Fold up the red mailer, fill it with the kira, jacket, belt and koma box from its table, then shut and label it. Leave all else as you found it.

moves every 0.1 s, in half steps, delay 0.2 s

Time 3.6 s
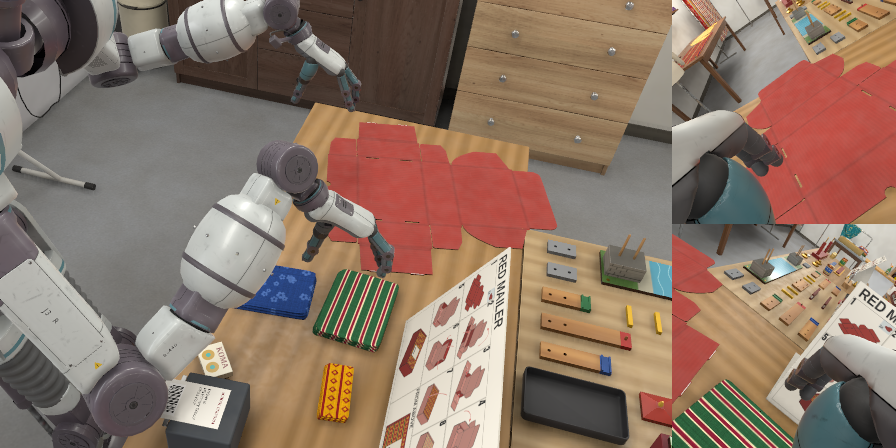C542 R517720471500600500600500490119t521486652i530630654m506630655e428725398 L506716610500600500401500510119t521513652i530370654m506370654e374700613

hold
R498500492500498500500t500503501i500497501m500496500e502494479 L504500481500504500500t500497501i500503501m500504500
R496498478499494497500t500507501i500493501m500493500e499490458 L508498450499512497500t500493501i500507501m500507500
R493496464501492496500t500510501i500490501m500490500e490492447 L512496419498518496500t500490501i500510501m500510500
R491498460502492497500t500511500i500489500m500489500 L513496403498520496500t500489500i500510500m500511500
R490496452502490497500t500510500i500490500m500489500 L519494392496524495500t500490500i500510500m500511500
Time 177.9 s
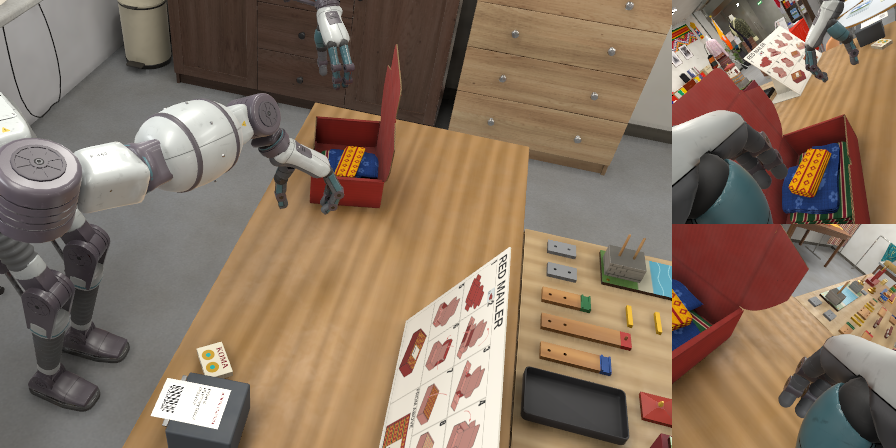C542 R495726517498600499600503509070t521513653i530603655m506604654e398651427 L510709631507598484461518590085t522495653i530390655m506390654e399659715

R446498373502486501500e399466428
R445500375502486501500e397466434
R446498373501486503500e398466444
R445496375501486503500e400466451
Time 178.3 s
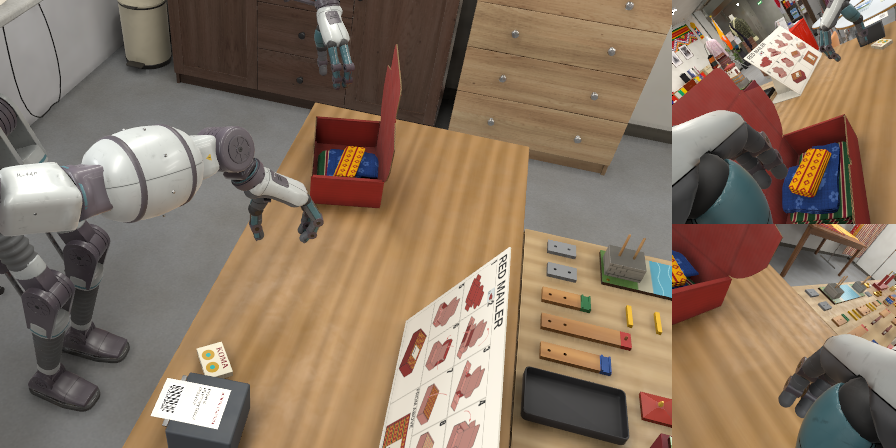C542 R484726492497600500598503519070t521513653i530603655m506604654e377645410 L510709631507598484461518590085t522495653i530390655m506390654e399659715

R445496375502486501500e402468459
R444500377502486501500e406472464
R445498375502486501500e410474472
R446510378501486503500
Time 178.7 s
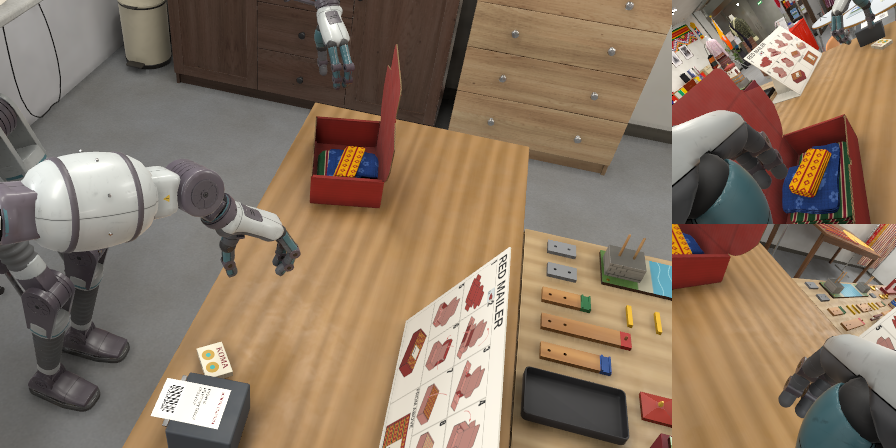C542 R473725466497600500596503529070t521513653i530603655m506604654e356638399 L510710631507598484461517590085t522495653i530390655m506390654e399659714

R454534393501486503500
R462560418501490503500
R477568453500494500500
R491552482
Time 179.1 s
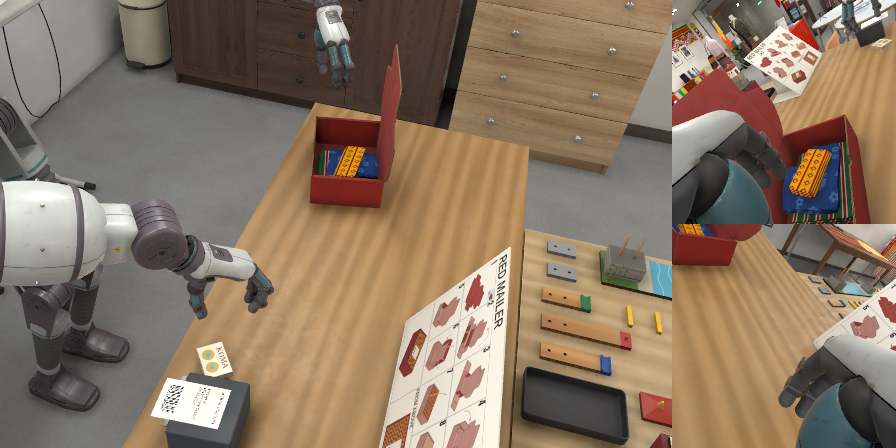C542 R462727442497600500592503539070t521513653i530603655m506604654e340635395 L510709631507598484461518590085t522495653i530390655m506390654e399659714

R498530499
R502510501499500502500
hold
R500500500
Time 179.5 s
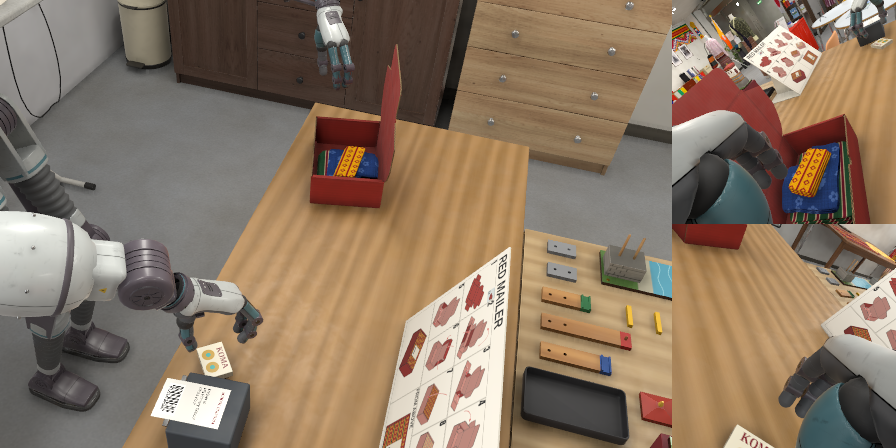C542 R459738435497600500591503541070t521513653i530603655m506604654e338638395 L510709631507598484461517590085t522495653i530390655m506390654e399659715

R497504501t500501500i500498500m500498500
R495520504499502497500i500499500m500499500
R493538507501504496500t501505500i500497500m500499500e502506501
R492558509501506496500t500501500i500499500m500499500
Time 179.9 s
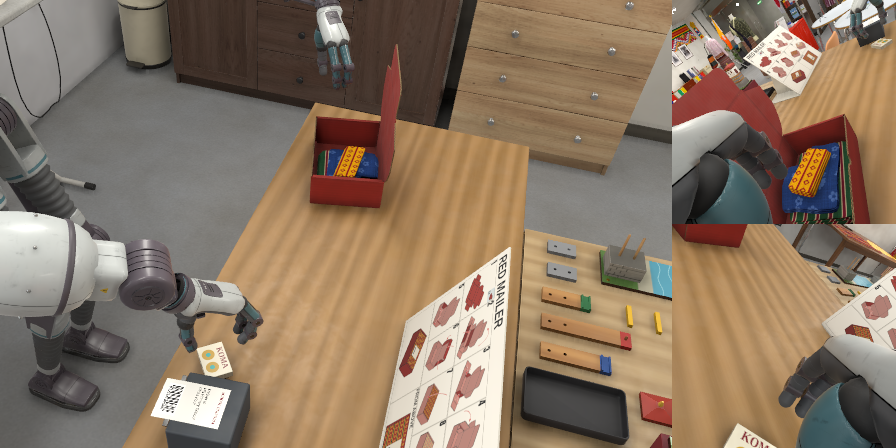C542 R459738435496600500591503541069t521513653i530603655m506603654e338638395 L510709631507598484461517590085t522495653i530390655m506390654e400659714

R494566505499504494500t500501500
R495564504499502497500t500504500i500497500m500497500
R497548501t500499500i500499500m500499500
R500524500t500503500i500497500m500499500
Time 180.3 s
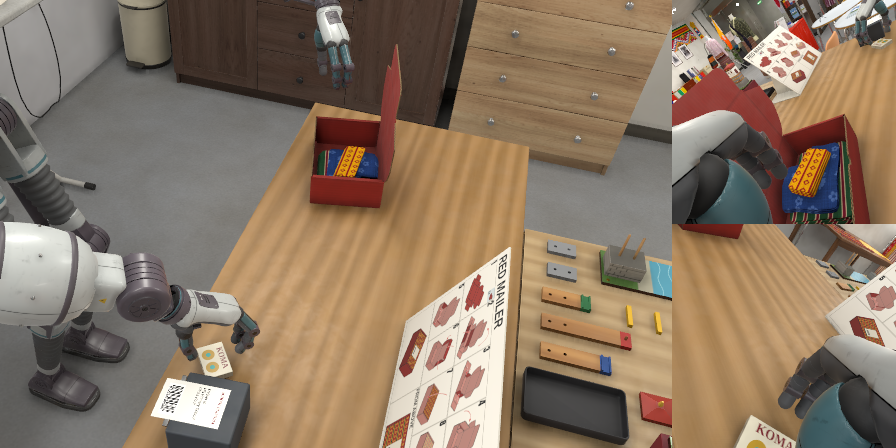C542 R458749437499600500592501538065t521515653i530601655m506602654e339641395 L510709631507598484461517590085t522495653i530390655m506390654e399659714

R499510502t500499500i499500500
Ri500501500
hold
R500504500t500501500i500498500m500498500
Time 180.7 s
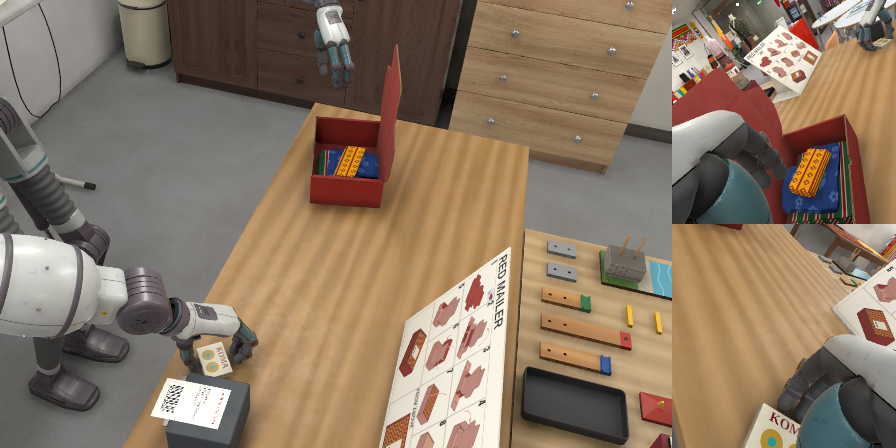C542 R457755437500600500593500538062t521517653i530599654m506600654e340644396 L510709631507598484461517590085t522495653i530390655m506390654e400659714

Rt500505500i500495500m500495500
hold
Ri500495500m500495500
Rt500504500i500495500m500495500
Rt500504500m500495500
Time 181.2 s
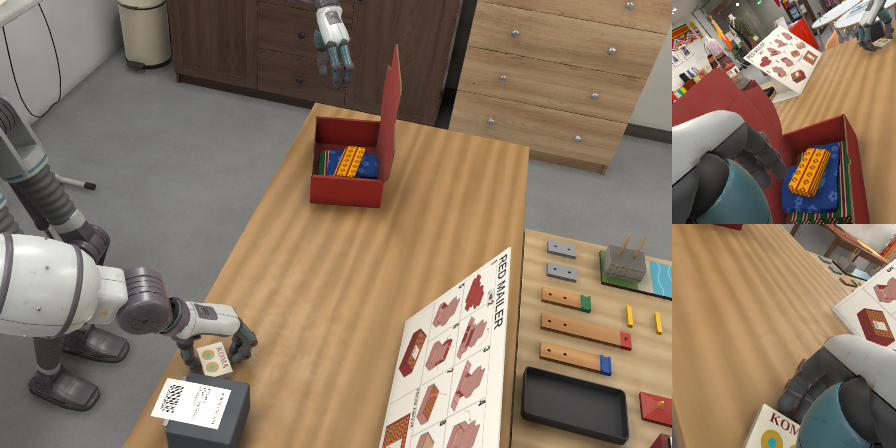C542 R457755437500600500593500538057t521519653i530597654m506596654e340644396 L510709632507598484461517590085t522495653i530390655m506390654e399659714

Rt500504500i500495500m500495500
Rt500505500i500495500m500495500
Ri500495500m500499500
Rt500500499i500495500m500501500
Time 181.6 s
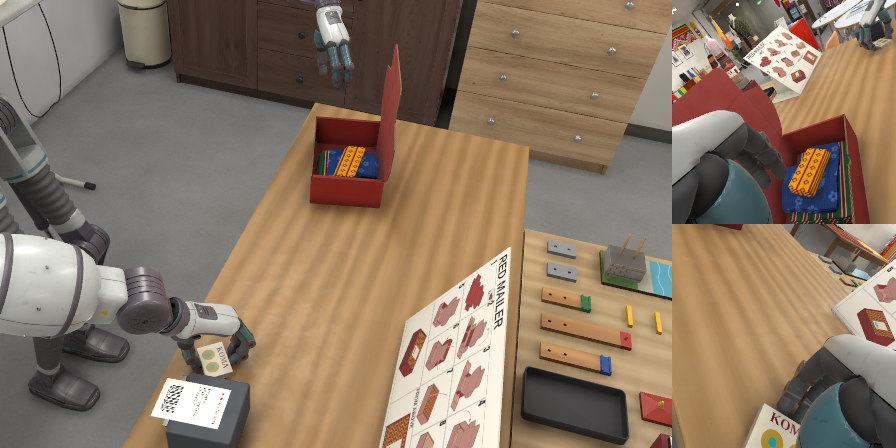C542 R457755437500600500593500538050t521521654i530594655m506591654e340644396 L510709631507598484461517590085t522495653i530390655m506390654e400659714

Ri500495500
Ri500495500
Rt500503500i500499500m500499500
Rt500508499i500497499m500498499
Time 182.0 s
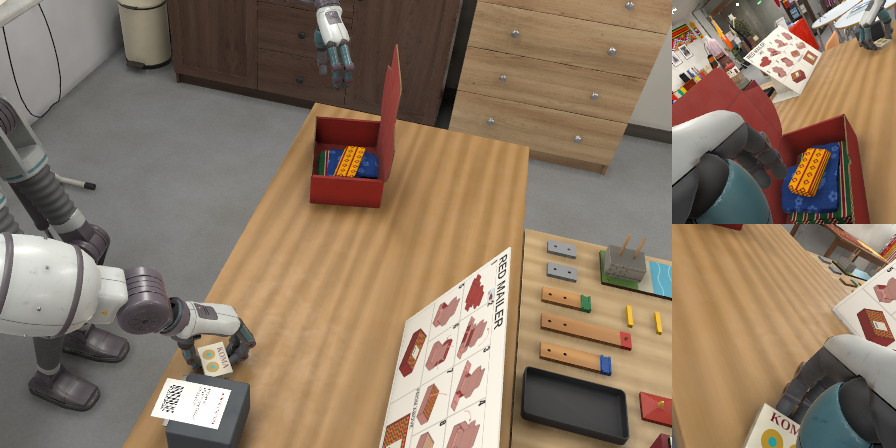C542 R458755437500600500593500538048t522522653i529590655m506591655e340644396 L510709631507598484461517590085t522495653i530390655m506390654e399659714

Rt500509499i500496499m500497499
hold
Rt500506500
hold
hold
